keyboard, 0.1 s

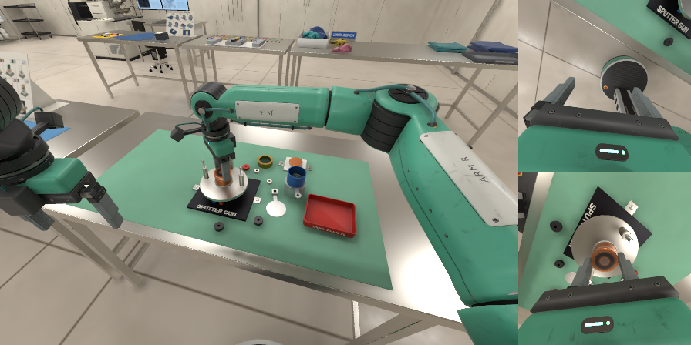R -107 400 442, 0 100 -1, -50 1 86, 50. L -306 297 199, 0 100 0, 100 0 3, 110. Camera 503, 0 68 74, 100 0 0

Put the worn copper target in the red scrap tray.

R> r12 x10
